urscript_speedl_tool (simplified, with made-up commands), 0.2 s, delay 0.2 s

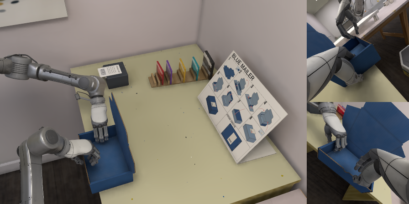R -257 978 658, 0 100 1, 90 0 45, 18, tips 16 35 133, 25 68 135, 6 70 135, -11 72 131. L -233 1053 832, 5 97 -22, -21 23 95, 22, tips 15 -32 134, 25 -70 136, 7 -70 135, -11 -71 131. Base. Camera 1074, 0 71 71, 100 -1 0

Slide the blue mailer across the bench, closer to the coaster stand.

right: speedl(in_tool([0.001, 0.001, 0.004, 0.00, 0.00, 0.00]), a=5)
right: rq_move(197)
right: set_thumb([0.000, 0.000, 0.000])
right: set_index([0.000, 0.000, 0.000])
right: set_middle([0.000, 0.000, 0.000])
right: set_ring([0.000, 0.000, 0.000])
left: speedl(in_tool([0.000, 0.002, 0.000, 0.00, 0.00, 0.00]), a=5)
left: rq_move(196)
left: set_thumb([0.000, 0.000, 0.000])
left: set_index([0.000, 0.000, 0.000])
left: set_middle([0.000, 0.000, 0.000])
left: set_ring([0.000, 0.000, 0.000])
set_base([0.000, 0.000, 0.00])
